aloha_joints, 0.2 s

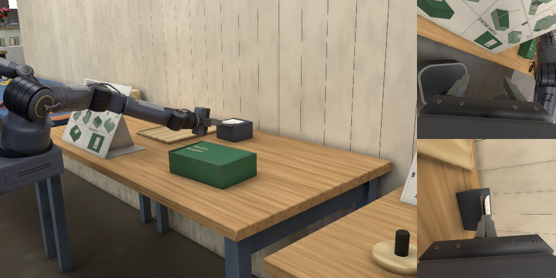R joints -10 103 -89 49 16 -22 -28, 830 -352 89, 94 -26 -22, 21 -6 98, 0. L joints 62 46 63 121 -25 38 15, 383 128 161, 4 -70 -71, 4 -71 70, 80. Torso joints 540. Base. Camera -716 -1392 531, 79 56 -27, 57 -82 -4
[1.079, 0.800, 1.100, 2.105, -0.431, 0.668, 0.259, 0.73, -0.167, 1.806, -1.558, 0.858, 0.277, -0.376, -0.495, 0.00, 0.540, 0.000, 0.000, 0.000]

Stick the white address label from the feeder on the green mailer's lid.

[1.080, 0.799, 1.100, 2.105, -0.431, 0.667, 0.259, 0.73, -0.192, 1.759, -1.506, 0.896, 0.171, -0.380, -0.460, 0.00, 0.540, 0.000, 0.000, 0.000]
